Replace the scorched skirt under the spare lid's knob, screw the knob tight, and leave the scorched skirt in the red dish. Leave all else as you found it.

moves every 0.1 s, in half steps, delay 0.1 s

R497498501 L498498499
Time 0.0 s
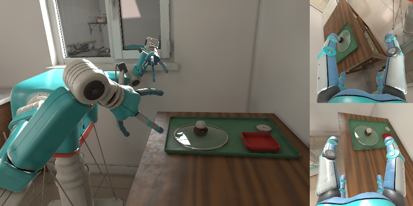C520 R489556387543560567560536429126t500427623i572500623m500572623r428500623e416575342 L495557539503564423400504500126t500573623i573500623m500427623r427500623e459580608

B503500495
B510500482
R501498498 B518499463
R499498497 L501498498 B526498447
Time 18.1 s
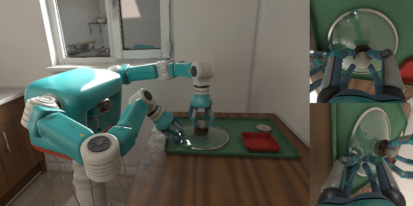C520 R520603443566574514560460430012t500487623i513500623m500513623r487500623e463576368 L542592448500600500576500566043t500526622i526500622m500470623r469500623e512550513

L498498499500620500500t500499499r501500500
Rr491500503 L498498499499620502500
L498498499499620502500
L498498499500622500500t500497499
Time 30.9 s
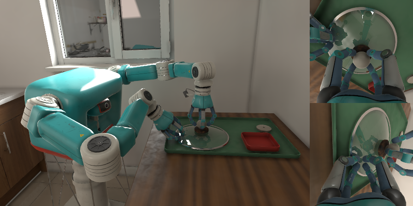C520 R520603443566574514560460430013t500486623i513500623m500513623r487500623e463577368 L543593448500600500519500598040t500527622i526500623m500474623r473500622e512550512

Rr496500502 L500498500500620500500t500501500i504500500m500497500r498500500
L498498499500618500500t500502500
L498496499500620500500
L500498500500620500500
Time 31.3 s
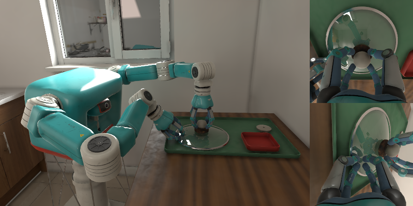C520 R520603443566574514560460430013t500486623i513500623m500513623r487500623e463577368 L543593448500600500587500550045t500529623i530500623m500470623r470500623e512550512

L500498500499620502500
Rt500498501r495500502 L499498502501620503500
L499496502500620500500
L500496500500620500500
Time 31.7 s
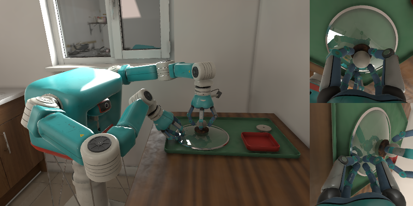C520 R520603443566574514560460430013t500486623i513500623m500513623r487500623e463577368 L543593448500600500594500465047t500530623i530500623m500470623r470500623e512550512

L500498500499620502500
L498498499499620502500
Rt500499501 L497498501500620500500
L499498502500620500500
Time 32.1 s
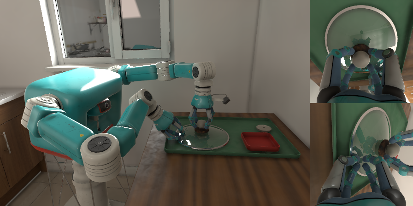C520 R520603443566574514560460430013t500486623i513500623m500513623r487500623e463577368 L543593447500600500532500405047t500530623i530500623m500470623r470500623e512551512

L499498502499618502500
L500496500499620502500
Rr494500502 L500496500500620500500
L498498499500620500500
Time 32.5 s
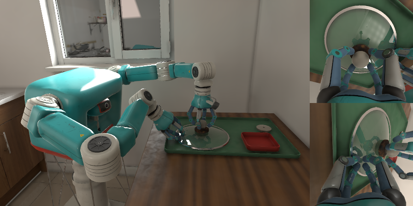C520 R520603443566574514560460430013t500487623i513500623m500513623r487500623e463577368 L543593448500600500447499415047t500530623i530500623m500470623r470500623e512551512

L497498501502620501500
L499498502502620501500
Rr494500502 L500498500499620502500
L500498500499620502500
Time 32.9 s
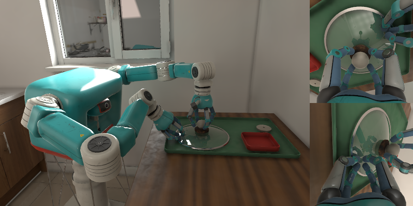C520 R520603443566574514560460430012t500487623i513500623m500513623r487500623e463577368 L543593448500600501401500487047t500530623i530500623m500470623r470500623e512551512

L500498500500620500500
L499498502500610500500t500493500i495500500m500505500r504500500
L499498502500590500500t500491500
Rr493500502 L500496500502560501500t500496500
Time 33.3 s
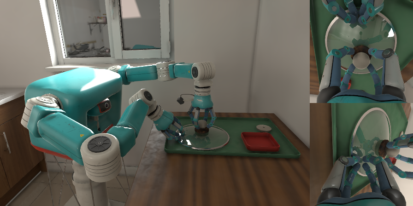C520 R520603443566574514560460430012t500487623i513500623m500513623r487500623e463577368 L543593448500600500425500566045t500529623i530500623m500470623r470500623e512551512

L498496499502528501500t500496500i495500500m500499500r504500500
Lt500501500i495500500m500499500r501500500
Lt500495499i494500498m500508498r506500498
Lt500492497i489500495m500515495r513500495
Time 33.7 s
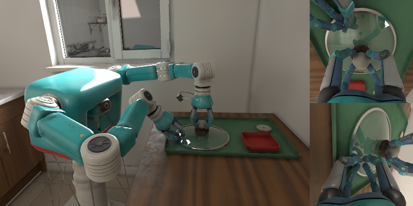C520 R520603443566574514560460430012t500487623i513500623m500513623r487500622e463577368 L543593448500600501446500584038t500524623i523500623m500473623r473500623e512551512

L498498499500484500500
Rr493500503 L498498499498456499500t500491496i488500494m500515494r514500494
L498498499498426499500t500490496i486500494m500517493r517500494
Rt500497501 L500496500500400500500
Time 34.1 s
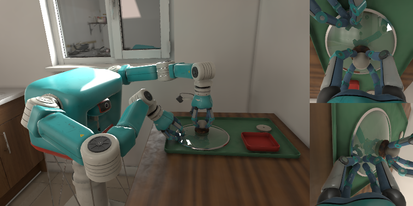C520 R520603443566574514560460430012t500487623i513500623m500513623r487500623e463577368 L543593447500600500423500564034t500522622i522500622m500474623r474500622e512551512

L501496498500386500500t500490496i487500494
L501496498501380498500
Rr493500504 L500496500501380498500
L500496500501380498500e498506499
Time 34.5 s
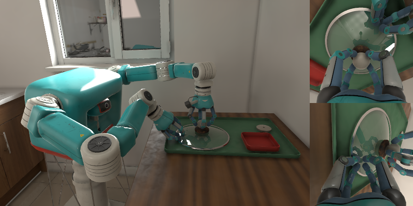C520 R520603443566574514560460430012t500487623i513500623m500513623r487500623e463577368 L543593447500600500400500495034t500522622i522500622m500474623r474500623e511551511

L500496500499378497500
L501496498498380499500
L500496500498380499500
Rr492500503 L500496500501380498500
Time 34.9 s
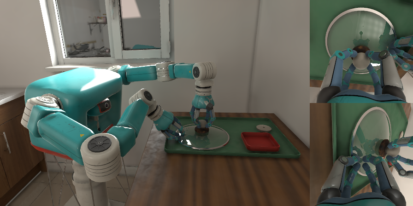C520 R520603443566574514560460430013t500487623i513500623m500513623r488500623e463577368 L544593447500600500450500414034t500522622i522500622m500474623r475500623e511551511

Rt500498501 L500496500501380498500
L498496499501380498500m500518493r516500493
L499496502499380497500t500489495i485500493m500520491r519500492
Rr491500503 L497496501499380497500t500487494i482500492m500523490r521500490
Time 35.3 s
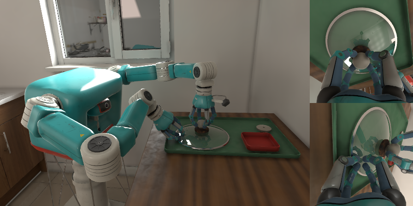C520 R519603443565574514560460430013t500487623i513500623m500513623r488500623e463576368 L544593447500600500535500406034t500522622i522500622m500474623r475500622e511551511

L497496501500380500500t500486493i480500490m500525488r523500489
Rt500499501 L497496501500380500500t500487494i482500492m500522490r520500491
L497496501501380498500t500486493i480500490m500525488r522500489
L497496501501380498500
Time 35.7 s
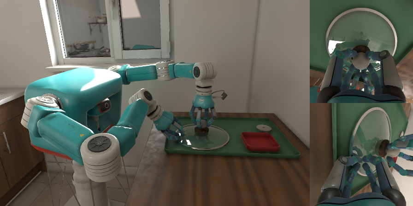C520 R519603443565574514560460430013t500487623i513500623m500513623r487500623e463576368 L544593448500600500595500467034t500522622i522500622m500474623r475500622e512550512

L497496501501380498500
L497496501500380500500
L496496500498380499500
Rr491500502 L496496500501380498500
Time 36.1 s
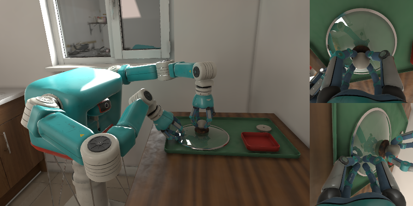C520 R519603443565574514560460430012t500487623i513500623m500513623r487500623e463576368 L544593448500600499585500552034t500522622i522500622m500474623r475500622e512550512

Rt500498500 L496496500501380498500
L496496500501378498500t500488495i484500493m500521491r519500492
Rr491500503 L497496501500390500500t500494498i492500497m500511496r510500497
L497496501500408500500t500500499i499500500m500501500r501500500e501506498
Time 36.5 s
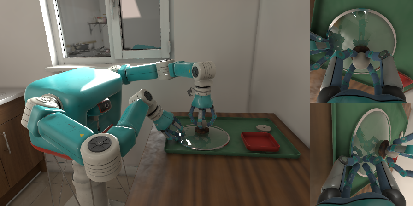C520 R520603443565574514560460430013t500487623i513500623m500513623r487500622e463576368 L543593448500600500525500597034t500522622i522500622m500474623r475500622e512549512

L497496501500454500500t500501500i501500500m500499500r499500500
Rr491500504 L499498502500516500500t500502500i503500500m500498500r498500500
Rt500499501 L500498500500568500500t500503500i504500500m500497500r497500500
L500498500500600500500t500504500m500497500r497500500
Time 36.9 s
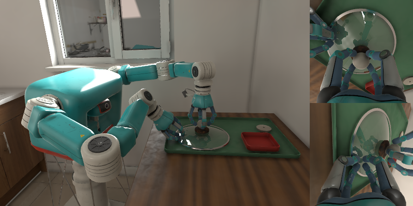C520 R520603443566574514560460430013t500486623i513500623m500513623r487500623e463577368 L543593448500600500518500598039t500524622i525500622m500472623r472500623e512550512

Rr491500504 L498498499500614500500t500504500i504500500
L499498502502618501500t500504500i504500500r499500500
L500498500501620503500
L500496500499620502500t500502501
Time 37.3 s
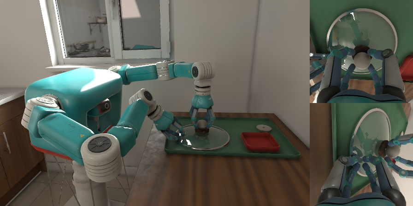C520 R520603443566574514560460430013t500487623i513500623m500513623r487500623e463577368 L543593448500600500586500551046t500529622i529500623m500469623r470500623e512550512

Rr491500504 L500496500500620500500i502500501
L499498502500620500500
L498498499499620502500t500501500
L500498500499620502500
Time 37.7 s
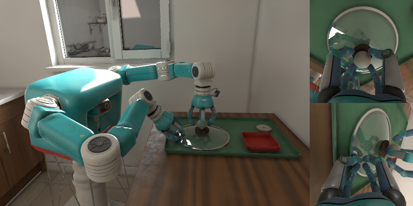C520 R520603443566574514560460430013t500487623i513500623m500513623r487500623e463577368 L543593448500600500594500465048t500530623i531500623m500469623r470500623e512550512

L500498500500620500500
L500498500500620500500
Rr490500504 L498496499499620502500
L497496501499620502500
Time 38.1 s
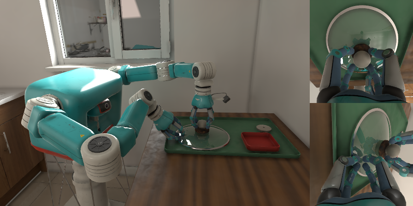C520 R520603443566574514560460430013t500487623i513500623m500513623r487500623e463577368 L543593448500600500543500410048t500531623i531500623m500469623r470500623e512551512

L499498502500620500500
L500498500500620500500
L500498500500620500500
Rt500500501r489500503 L500496500499620502500
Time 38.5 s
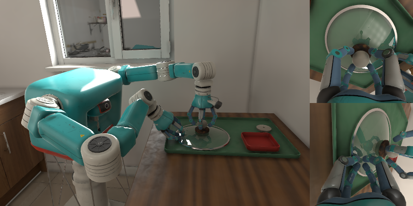C520 R520603443566574514560460430013t500487623i513500623m500513623r488500623e463577368 L543593447500600500458500409048t500531623i531500623m500469623r470500623e512551512

Rt500500501 L500496500501620503500
Rt500500501 L498498499502620501500
Rt500499500 L498498499500620500500
L499498502499618502500
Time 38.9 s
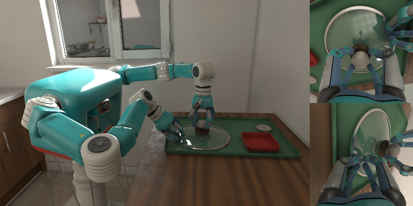C520 R520603443566574514560460430012t500488624i513500623m500513623r487500623e463577368 L543593447500600501403500475048t500531623i531500623m500469623r470500623e512551511

L500498500499618502500
Rt500499500 L500498500500620500500
L500496500500610500500t500495500i494500500m500506500r505500500
Rt500499500r489500504 L499496502500592500500
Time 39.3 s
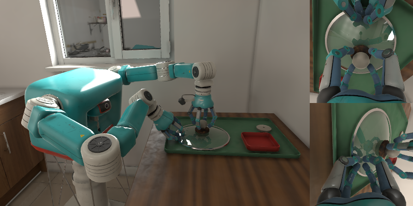C520 R520603443566574514560460430012t500487623i513500623m500513623r487500623e463577368 L543593447500600500419500558048t500531623i531500623m500469623r470500623e512551511

L500498500500560500500t500495500i494500500
L500498500500528500500t500495500i494500500m500501500r505500500
Lt500499500i498500499m500503499r501500500
Lt500495498i491500496m500510496r508500497
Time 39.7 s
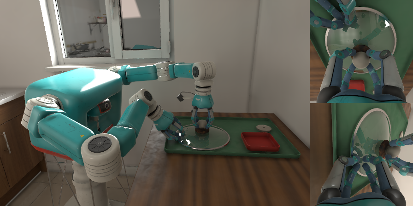C520 R520603443566574514560460430013t500487623i513500623m500513623r487500623e463577368 L544593447500600500445500584038t500525623i525500624m500473624r474500623e512551512

Lt500489495i482500492m500520492r518500492
L497498501500484500500t500484492i475500487m500526487r524500488
L497496501500456500500i476500488m500525488
L500496500500424500500i478500489
L500496500500400500500
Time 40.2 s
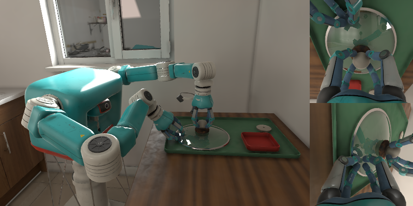C520 R520603443565574514560460430013t500487623i513500623m500513623r487500623e463577368 L543593447500600500434500575034t500523622i523500622m500475623r475500622e512551512

Rr489500505 L499496502501386498500t500491496i485500493m500518492r517500493
L499496502501380498500
Rr488500505 L499496502500380500500
Rr488500504 L500496500498380499500
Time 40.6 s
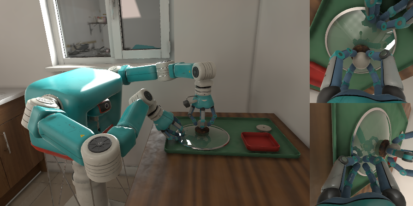C520 R520603443566574514560460430013t500486623i513500623m500513623r487500623e463577368 L544593447500600501400500505035t500523622i523500622m500475623r475500622e512551511

L498496499501380498500
L497496501501380498500e500506500
L497496501500380500500
L497496501498380499500i483500493m500519492
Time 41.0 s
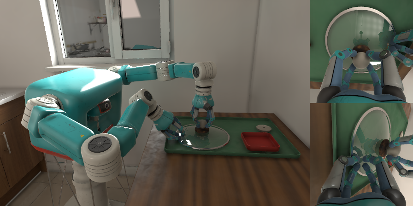C520 R520603443565574514560460430013t500486623i513500623m500513623r487500623e463577368 L544593447500600500441500419035t500523622i523500622m500475623r476500622e512551511

Rr488500504 L498496499499380497500t500490496i482500492m500521491r519500492
L498496499501380498500t500488495i479500490m500523489r521500490
L498496499500380500500t500486494i477500489m500525488r523500489
Rr488500504 L498496499500380500500
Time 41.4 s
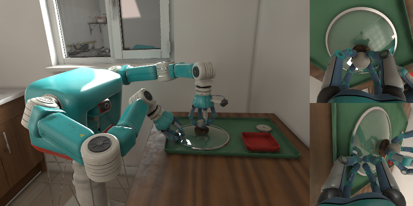C520 R520603443565574514560460430013t500486623i513500623m500513623r487500623e463577368 L544593448500600500514500401034t500523622i523500622m500475623r476500622e512551511

L496496500501380498500t500487494
L496496500501380498500
L497496498499380497500
L497496498498380499500
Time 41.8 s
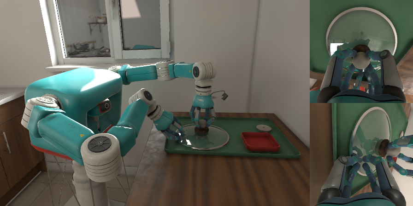C520 R519603443565574514560460430013t500486623i513500623m500513623r487500623e463577368 L544593448500600500591500458034t500523622i523500623m500475623r476500622e512550512

L497496498500380500500
Rr488500503 L497496498500380500500
L497496498501380498500
L498496499501380498500
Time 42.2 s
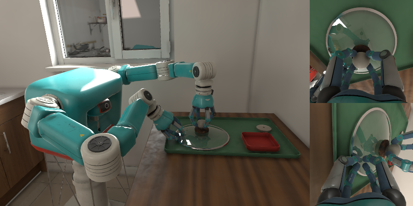C520 R519603443565574514560460430013t500486623i513500623m500513623r486500623e463577368 L544593448500600500594500533034t500523622i523500623m500475623r476500622e512550512

L498496499500380500500
Rr489500504 L497496501500380500500
L497496501501390498500t500493497i488500495m500513495r512500495
L498496499501408498500t500501500i500500501m500501500r501500500
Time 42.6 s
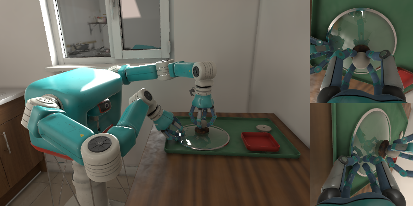C520 R520603443565574514560460430013t500486623i513500623m500513623r486500623e463577368 L544593447500600500534500594034t500523622i523500622m500475623r476500622e512549512

L500496500500454500500t500502500i502500500m500499500r499500500
Rr490500505 L499496502500516500500t500503500i503500500m500498500r498500500
L499498502500568500500t500503500i503500500m500497500r497500500
L500498500500600500500t500503500i503500500m500497500r497500500
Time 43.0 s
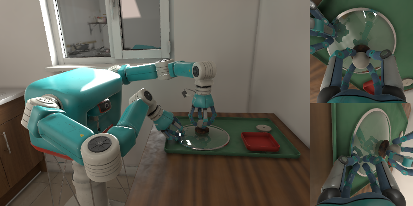C520 R520603443566574514560460430013t500486623i513500623m500513623r486500623e463577368 L543592447500600500509500600040t500526622i526500623m500473623r473500623e512549512

L500498500499614502500
L499498502501618503500t500502500i503500500
Rr489500504 L499498502500620500500t500502501r499500500
L498498499500620500500t500502501i502500500r499500500
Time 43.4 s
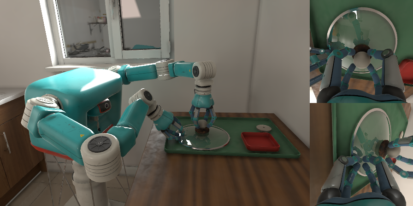C520 R520603443566574514560460430013t500486623i513500623m500513623r487500624e463577368 L543592448500600500580500560045t500528622i529500623m500470623r471500623e512549512

L500498500500620500500r499500500
L498498499499620502500t500501500i501500500
L499496502499620502500
L499496502500620500500
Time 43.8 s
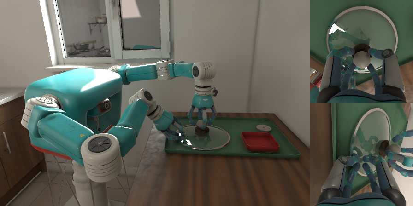C520 R520603443566574514560460430013t500486623i513500623m500513623r487500623e463577368 L543592447500600500599500488047t500530623i530500623m500470623r470500623e512550512

Rr488500503 L500498500500620500500
L500498500499620502500
L498498499499620502500
L499496502500620500500
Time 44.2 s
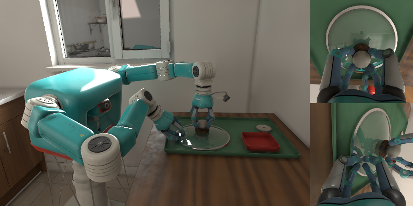C520 R520603443566574514560460430013t500486623i513500623m500513623r487500623e463577368 L543592447500600500553500416047t500530623i530500623m500470623r470500623e512550512

Rt500501500r488500504 L499498502500620500500
L500498500500620500500
L500498500500620500500
L498496499500620500500
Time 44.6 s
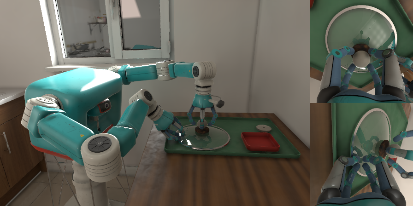C520 R520603443566574514560460430012t500487623i513500623m500513623r487500623e463577368 L544592447500600500458500409047t500530623i530500623m500470623r470500623e512550512

Rt500499500 L499496502501620503500
L499498502501620503500
L498498499499620502500
Rr488500505 L498498499500620500500
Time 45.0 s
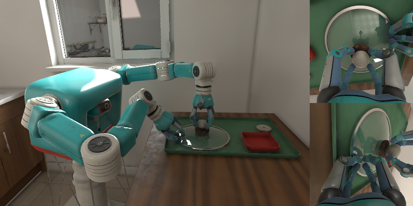C520 R520603443566574514560460430013t500487623i513500623m500513623r487500623e463577368 L544592448500600500407500464047t500530623i530500623m500470623r470500623e512550511

L500496500500620500500
L499496502499620502500
L499498502499608502500t500495500i495500500m500505500r505500500
L498498499500590500500
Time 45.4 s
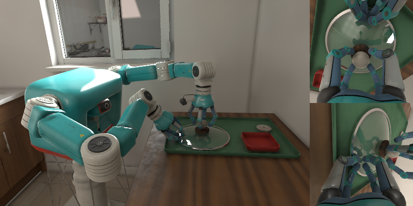C520 R520603443566574514560460430013t500486623i513500623m500513623r487500623e463577368 L544592447500600500413500549047t500530623i530500623m500470623r470500623e512550511

L498498499500562500500t500495500i495500500m500505500
L498496499500530500500t500495500i495500500m500506500r505500500
Lt500499500i498500500m500502499r501500500
Lt500496498i492500497m500509496r508500497
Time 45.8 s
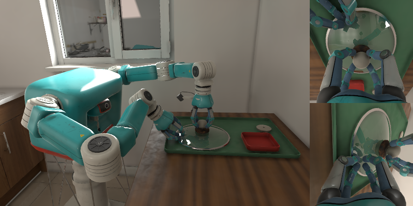C520 R520603443566574514560460430013t500486623i513500623m500513623r487500623e463577368 L543592447500600500445500583038t500525623i525500623m500474624r474500623e512551512

Lt500491496i486500494m500515493r515500494
L499498502500486500500t500488495i483500492m500519492r518500492
L499498502500462500500
L499498502500434500500t500490496i485500494m500516493r516500493
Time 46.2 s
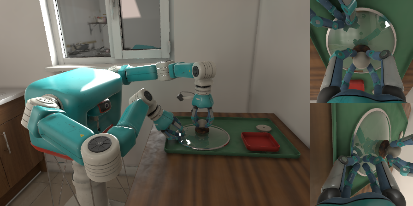C520 R520603443566574514560460430013t500486623i513500623m500513623r487500623e463577368 L543592447500600500442500581034t500523622i523500622m500476622r475500623e512551512

L500498500501412498500
Rr487500504 L500496500501402498500i484500493m500517493r517500493
L498496499500398500500t500488494i482500491m500520491r520500491e499508497
L497496501500398500500t500486493i480500490m500522490r522500490
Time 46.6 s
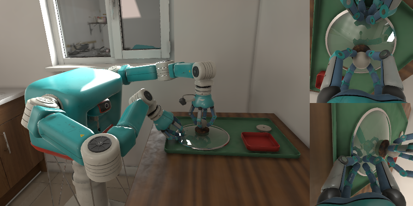C520 R520603443566574514560460430013t500486623i513500623m500513623r487500623e463577368 L544592447500600500404500527034t500523622i523500622m500476622r476500622e512551511

L499498502500396500500t500485493i479500489m500523489r523500489
Rr487500504 L500496500501398498500i479500490
L498498499501398498500
L497498501499396497500
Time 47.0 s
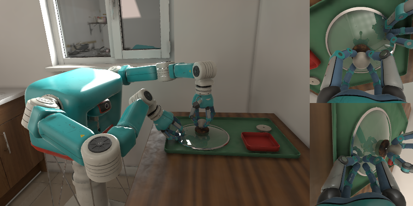C520 R520603443566574514560460430013t500486623i513500623m500513623r487500623e463577368 L544592447499600500408500462033t500523622i523500622m500476622r476500622e511551511

L499498502499396497500
Rr487500504 L499496502500406500500
L498496499500424500500
L498496499500448500500t500488495i483500492m499519492r519500491
